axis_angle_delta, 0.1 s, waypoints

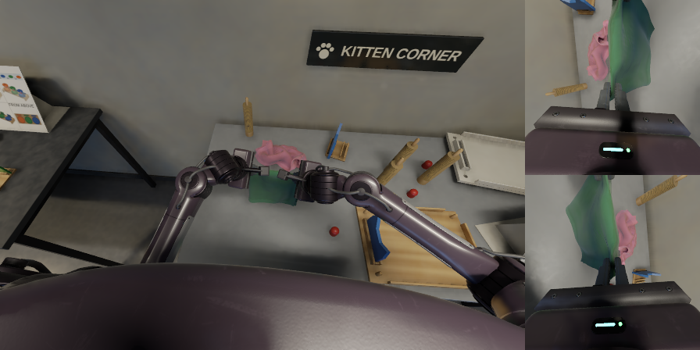R 490 -70 279, 57 22 -79, 82 -10 56, 9. L 506 74 280, 52 -28 -81, -82 10 -56, 8. Base. Camera 124 6 878, 52 5 -85, 10 -100 0

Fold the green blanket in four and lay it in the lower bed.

right position: 1.7 -0.2 0.6; rotation: -0.27 -0.14 0.95 5.0; gripper: 0.7
left position: 0.5 0.2 0.3; rotation: -0.26 -0.18 0.95 4.4; gripper: 0.5
base: 0.1 0.0 0.0
